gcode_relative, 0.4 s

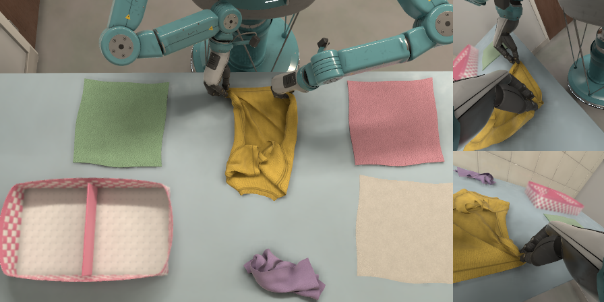R 381 -82 802, 23 25 -94, 79 -61 4, 0, tips 14 40 125, 22 50 126, 4 48 125. L 386 97 818, -5 19 -98, -6 98 19, 0, tips 17 -40 126, 22 -55 127, 4 -48 126. Base. Camera 856 -67 2042, -23 -1 -97, -1 100 0

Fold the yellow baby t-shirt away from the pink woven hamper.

T2 G91 G1 X-1.2 Y-13.0 Z-9.3 A9.2 B-1.4 C-2.8 S0.0
